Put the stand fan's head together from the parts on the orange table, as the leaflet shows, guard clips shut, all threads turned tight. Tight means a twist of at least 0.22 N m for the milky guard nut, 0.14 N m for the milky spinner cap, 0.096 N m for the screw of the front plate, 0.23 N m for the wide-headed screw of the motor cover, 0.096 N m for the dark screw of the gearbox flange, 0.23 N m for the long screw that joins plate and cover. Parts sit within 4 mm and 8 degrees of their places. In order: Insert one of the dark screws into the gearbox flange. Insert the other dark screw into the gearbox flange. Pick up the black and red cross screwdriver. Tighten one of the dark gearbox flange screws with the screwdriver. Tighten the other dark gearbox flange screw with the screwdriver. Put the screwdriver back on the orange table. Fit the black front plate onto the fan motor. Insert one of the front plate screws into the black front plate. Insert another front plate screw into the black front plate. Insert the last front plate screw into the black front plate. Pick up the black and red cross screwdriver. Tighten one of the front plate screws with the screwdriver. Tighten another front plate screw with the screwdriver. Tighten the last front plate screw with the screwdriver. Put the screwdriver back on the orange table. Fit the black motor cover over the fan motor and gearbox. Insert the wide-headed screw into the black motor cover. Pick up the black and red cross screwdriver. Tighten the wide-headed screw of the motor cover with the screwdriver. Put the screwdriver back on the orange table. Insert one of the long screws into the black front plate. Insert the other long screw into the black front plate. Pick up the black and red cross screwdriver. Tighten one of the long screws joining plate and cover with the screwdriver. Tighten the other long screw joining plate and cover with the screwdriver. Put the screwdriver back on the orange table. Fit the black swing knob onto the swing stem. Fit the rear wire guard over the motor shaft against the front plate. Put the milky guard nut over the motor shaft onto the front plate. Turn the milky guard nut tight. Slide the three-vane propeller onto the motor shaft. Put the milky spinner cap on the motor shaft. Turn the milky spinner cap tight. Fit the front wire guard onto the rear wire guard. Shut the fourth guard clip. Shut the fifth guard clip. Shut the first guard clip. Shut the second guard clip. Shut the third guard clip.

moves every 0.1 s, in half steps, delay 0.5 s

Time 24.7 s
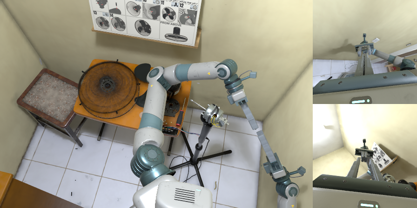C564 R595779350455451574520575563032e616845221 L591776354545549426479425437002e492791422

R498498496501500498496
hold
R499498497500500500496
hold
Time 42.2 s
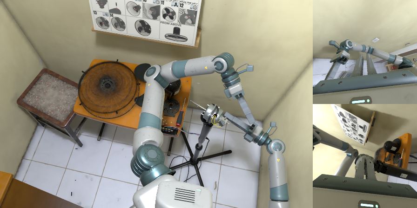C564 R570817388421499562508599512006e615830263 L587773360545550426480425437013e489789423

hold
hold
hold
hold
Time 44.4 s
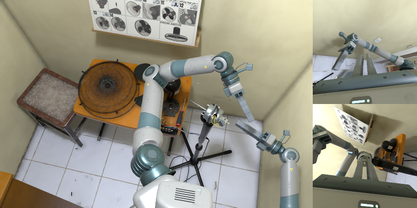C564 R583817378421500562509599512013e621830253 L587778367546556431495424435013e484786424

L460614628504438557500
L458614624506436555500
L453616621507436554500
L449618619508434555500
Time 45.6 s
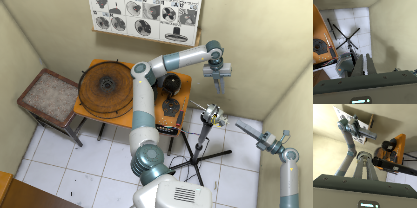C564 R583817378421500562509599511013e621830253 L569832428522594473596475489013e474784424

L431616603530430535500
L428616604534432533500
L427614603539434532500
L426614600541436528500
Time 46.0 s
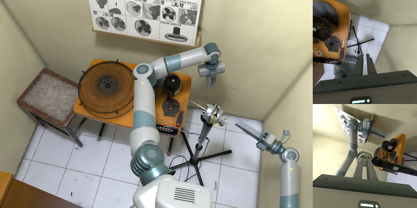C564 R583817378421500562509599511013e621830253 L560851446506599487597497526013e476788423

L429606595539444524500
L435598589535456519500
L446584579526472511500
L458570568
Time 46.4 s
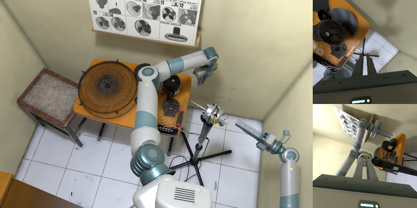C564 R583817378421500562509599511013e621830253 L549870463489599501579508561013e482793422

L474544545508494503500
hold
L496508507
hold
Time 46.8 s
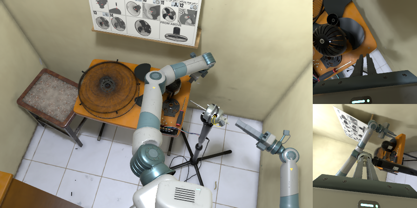C564 R583817378421500562509599511013e621830253 L538887478473595514557504582013e490801419

hold
hold
L505506496
L509512494
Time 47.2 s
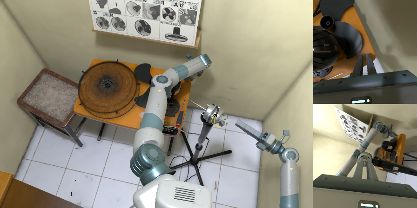C564 R583817378421500562509599511013e621830253 L533895486470594517553501585013e494803418

L509512494
hold
hold
hold
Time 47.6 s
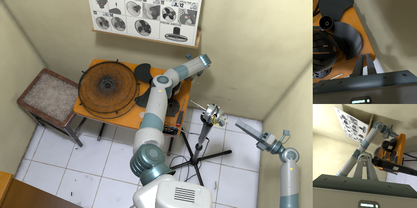C564 R583817378421500562509599511013e621830253 L533895486471594518553501585013e495804418

hold
hold
hold
hold
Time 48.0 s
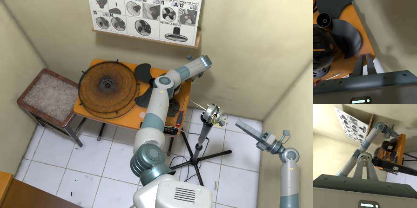C564 R583817378421500562509599511013e621830253 L534897486471594518553501585013e497805417

hold
L497504498501500498500
L495512497
L495512497501502498500
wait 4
L499506497
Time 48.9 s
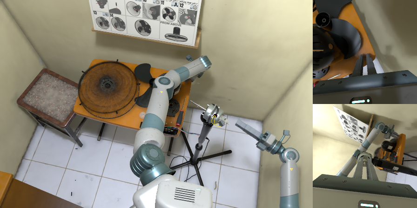C564 R583817378421500562509599511013e621830253 L534899486471594518553500585013e496805417

L499512497
L500514496
hold
hold
hold
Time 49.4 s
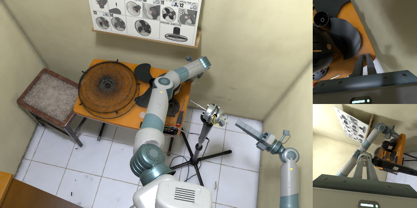C564 R583817378421500562509599511013e621830253 L534900486472594518554500584013e496806417

hold
L499496497
L499492497
L499488497
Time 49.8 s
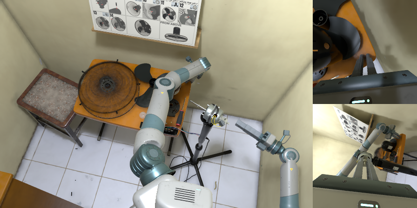C564 R583817378421500562509599512013e621830253 L534901486471594518554500584013e497807416

L499484497
L499484497
hold
hold
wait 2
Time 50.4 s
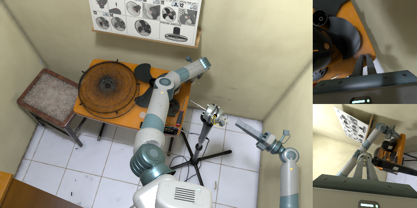C564 R583817378421500562509599511013e621830253 L534900486471594518554500584013e496806417

L498498496500498500500
L498500496
hold
hold
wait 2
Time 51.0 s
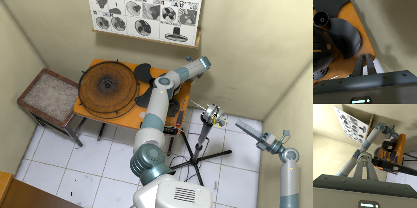C564 R583817378421500562509599511013e621830253 L534899486472594518554500584013e496806417

L500496496500500500497
hold
L499496497500500500497
L499496497
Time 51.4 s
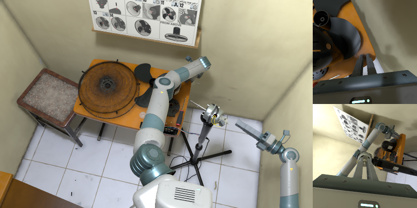C564 R583817378421500562509599511013e621830253 L534900486471594518553500585013e497806417

L499496497500500500497
hold
hold
hold
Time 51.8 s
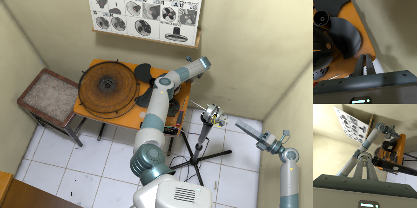C564 R583817378421500562509599511013e621830253 L534900485471594518553500585003e497806417

R508478484491510525500 L500470493
R518458471484518552500 L505444484500500500506
R526440455477522575500 L516418463499500497500
R532430442475522586500 L532408437498502496500
R539422426474516590500 L550398416490508489500
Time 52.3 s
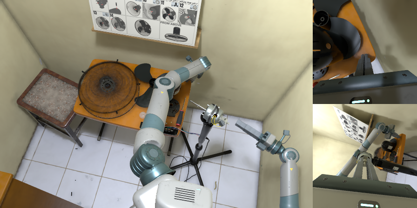C564 R583817378421500562509599511013e621830253 L534900486471594518553500585001e497806417

R547418409478510592500 L566390402482514484500
R553412389483502591500 L576380394476520478500
R553410377486496586500 L579376392474524474500
R542406387491490572500 L579374389475526472500
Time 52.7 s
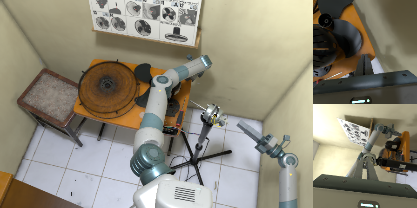C564 R586811374429486569483599503013e619837242 L536892483472594518553500585002e490801419

R528408414496488556500 L577372388476528471500
R502418466499490535500 L575372387477530469500
R481436512 L574372386480530468500
R477456526 L573372383482530468500
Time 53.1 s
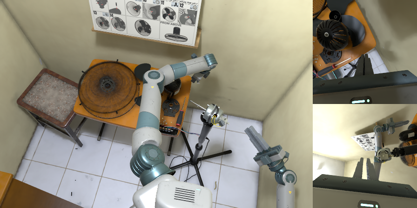C564 R593799360446464576439579494013e616845225 L546875468481598512559502580002e483794422

R483476520501500503500 L571372382482530468500e494468506
L569372378482530468500
L567370374485530467500
L563372372486532465500
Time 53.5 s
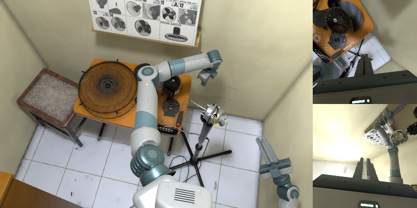C564 R597785348455452575419557488013e616845219 L558856451498600502571500570002e478788423

L561374373486532465500
L558376369486532465500
L556378365488532467500
L552380360489532465500
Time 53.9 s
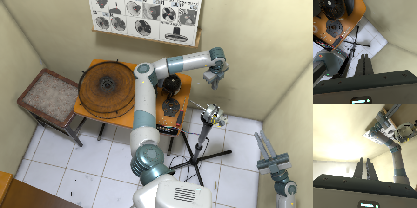C564 R594781352455450574418556488013e617844222 L569836433514599492581493558002e476783424

L547382357491532466500
L538388352491532466500
L534392347491532466500
L531396345489532465500e543492499
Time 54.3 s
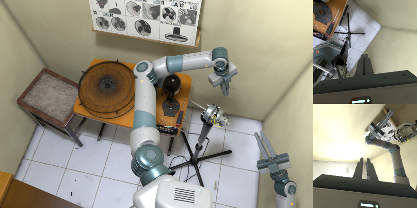C564 R594781352455450574418556488013e617844222 L578817414530594482587481545002e478781424

L526398342489534465500e549496497
L521400341489534465500e557494496
L518406346491532466500e563498494
L512432387492524476500e548498495
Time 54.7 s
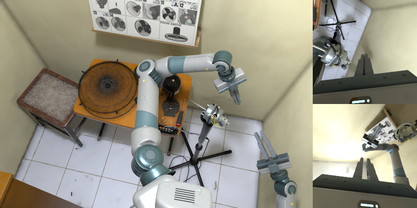C564 R594781352455450574418556488013e617844222 L586799392542586472589466531002e483779425

L506460433
hold
hold
hold
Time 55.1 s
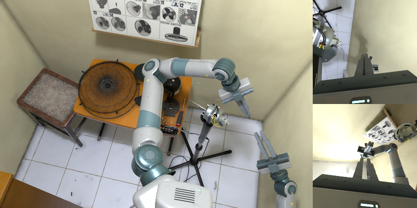C564 R594781352455450574418556488013e617844222 L590784367552576460585451517002e491778424

hold
hold
hold
hold
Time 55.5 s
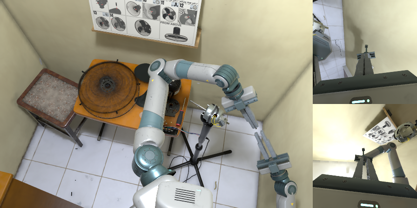C564 R594781352455450574418556488013e617844222 L591777357554570453582445512002e495778424

L499500497
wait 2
R494490501
R489484507
R484478511
R483478513
R487482509
R492488505
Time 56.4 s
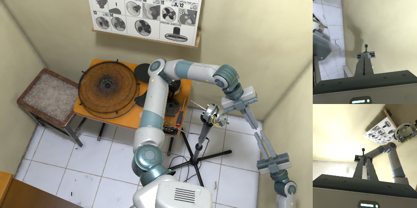C564 R594781352455450574418556488013e617844222 L591778356554570453582445512002e495778424

hold
hold
hold
R497496501
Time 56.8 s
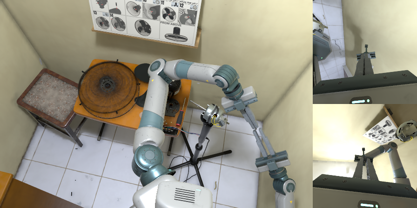C564 R592778354455450574418556488013e618842225 L591778357554570453582445512002e495778424

R495494504
R494494506
R494494506
R493494503
hold
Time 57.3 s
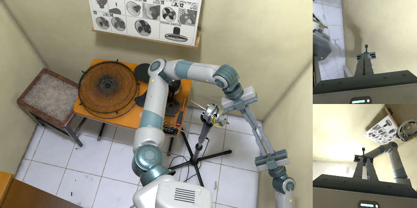C564 R592778355455450574418556488013e618842225 L591778356554570453582445512002e495778424

hold
hold
R498498496
R500502493
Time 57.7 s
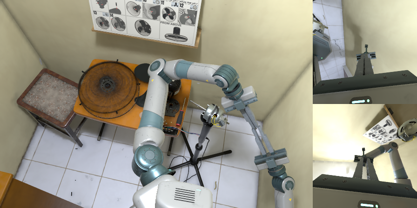C564 R591777356455450574418556488013e618842226 L591777357554570453582445512002e494778424

R501502491
hold
hold
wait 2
R500500496
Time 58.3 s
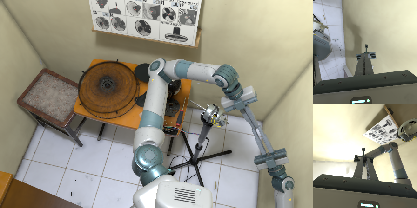C564 R591777356455450574418556488013e618842226 L591777357554570453582445512002e495778424

hold
hold
R500498496
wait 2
R499498497500500500497
R499498497500500500497
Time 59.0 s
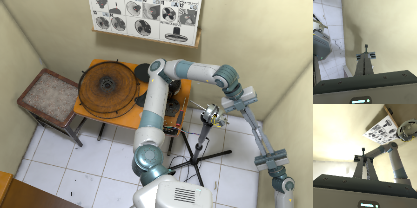C564 R591778355455450574418556488013e618842226 L591778356554570453582445512002e495778424

R499498497500500500497
hold
R498498496500500500497
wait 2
R499498497500500500506
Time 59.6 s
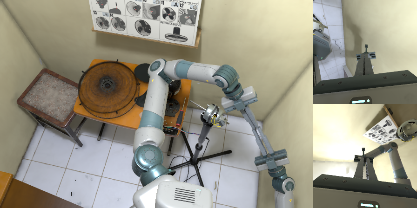C564 R591778355455450574418556488006e618842226 L591778357554570453582445512002e495778424

hold
hold
hold
hold
L499498497500500500511
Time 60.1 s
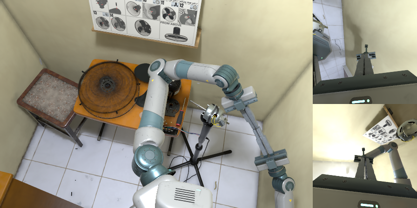C564 R591778355455451575418556488006e618842225 L591778356554570453582445512002e495778424

hold
hold
hold
hold
hold
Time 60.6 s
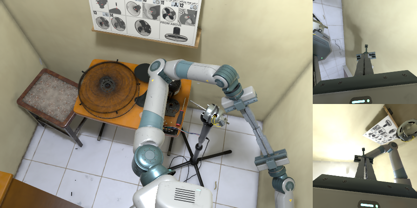C564 R591778355455451575418556487006e618842225 L591778357554570453582445512013e495778424

R506520487504498498500 L491490506
R512546484507494493500 L485482517
R508582503513488482500 L480476528
R496608528515482472500e467522564 L480476528
R487624551510476461500e488496587 L485482521
R481628564499474452500e516466592 L490490513
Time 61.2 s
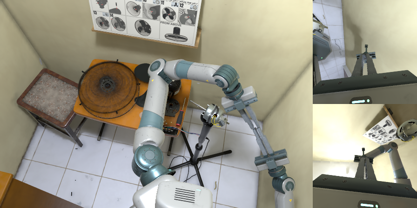C564 R592778355455451574418556488006e618842225 L591777357554570453582445512013e494778424

R480620563487476449500
R482610559476478447500
R484600556469480448500
R484588556467482451500
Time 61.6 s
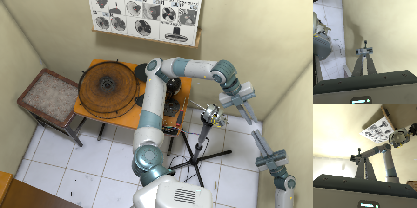C564 R592796359441453566429569484006e613846232 L588774362554570453582445512013e491777424

R472570556471488460500
R463548552478492472500 L499498497
R465526537487496483500
R477512518
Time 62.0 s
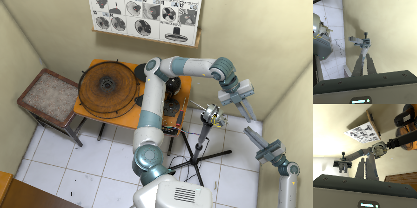C564 R589811368425475561450581471006e620836244 L588774362554570453582445512013e490776424

hold
hold
hold
hold
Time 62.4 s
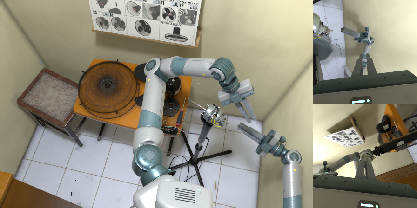C564 R585821377419498558467584457006e624826254 L588774362554570453582445512013e490776424

R486496508
R474496519
R459496528
R454496532499502497500
R449496532
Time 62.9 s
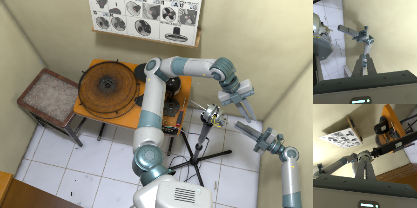C564 R583822378419500558468584456006e624826254 L588774362554570453582445512013e491776424

R450496530
R466498521500500500500
R479498511
hold
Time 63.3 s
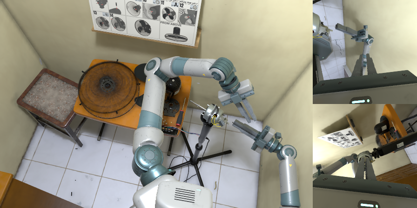C564 R579822381419499558468584456006e622826258 L588774362554570453582445512013e490776424

hold
hold
R496498500
R494498501
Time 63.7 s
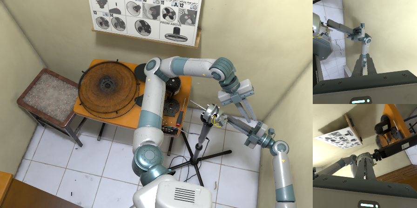C564 R573821386419500558469584456006e620826262 L588774362554570453582445512013e491776424

R494500501
hold
hold
hold
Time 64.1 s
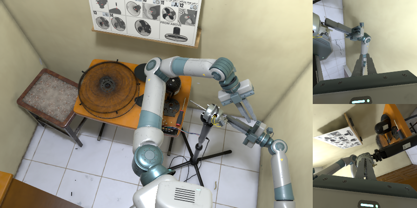C564 R572822386419500558469584456006e619826262 L588774362554570453582445512013e491776424

R496496500
R494496501
R494498501
R496498500
hold
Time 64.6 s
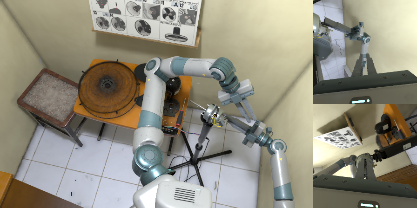C564 R572822387419500558469584456006e619826262 L588774362554570453582445512013e491776424

hold
hold
R496498500
R494498501
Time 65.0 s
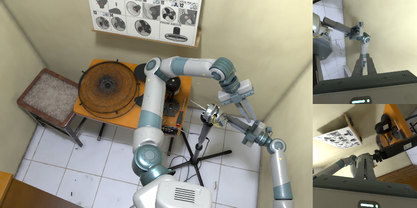C564 R571822387419500558469584456006e619826263 L588774362554570453582445512013e491776424

R492498502
R492498502
hold
hold
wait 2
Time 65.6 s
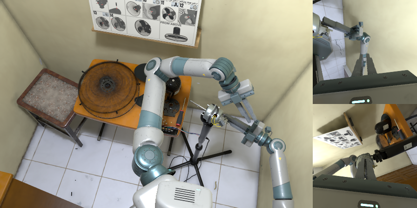C564 R570822388419500558469584456006e618826263 L588774362554570453582445512013e491776424

R498496496
R501496494
R503496492
hold
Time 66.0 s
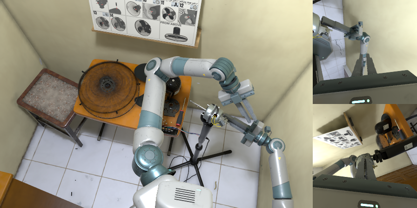C564 R570822388419500558468584456006e618826263 L588774362554570453582445512013e491776424

hold
hold
hold
hold
R503496495502500501500
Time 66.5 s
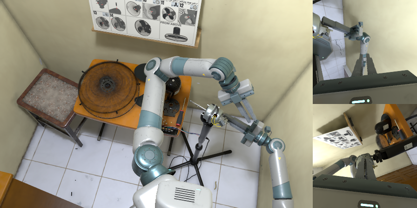C564 R570822388419501558469584456006e619826263 L588774362554570453582445512013e490776424

hold
hold
hold
R497498498
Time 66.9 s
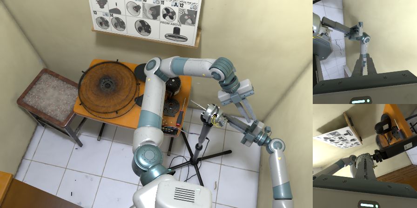C564 R570822388419501558469584456006e619826263 L588774362554570453582445512013e491776424

R494498499
hold
hold
hold
R499498497
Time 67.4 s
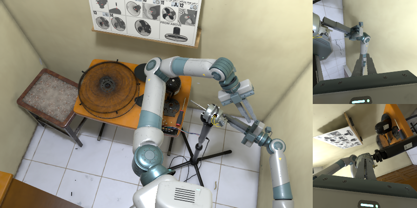C564 R571822387419500558468584456006e619826263 L588774362554570453582445512013e491776424

R504498493
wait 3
R500498496
hold
hold
